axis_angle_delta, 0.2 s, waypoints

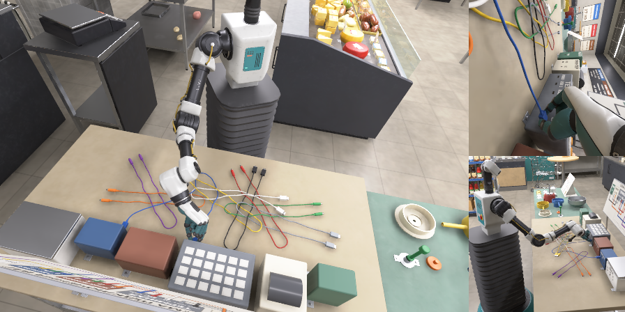R 651 -407 52, 61 -34 -71, 50 87 1, 2, tips 17 36 124, 15 61 126, 7 45 63, -10 43 55, -22 42 51. Base. Camera 1012 -444 910, -60 26 -75, 32 94 7

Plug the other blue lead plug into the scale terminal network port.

position: 0.4 -0.9 0.0; rotation: -0.74 -0.30 -0.60 0.8; gripper: 0.0; thumb: 0.3 3.4 -1.8; index: 0.9 -4.0 -2.3; middle: 0.0 0.0 0.1; ring: 0.0 0.0 0.0; little: 0.0 0.0 0.0
base: 0.0 0.0 0.0
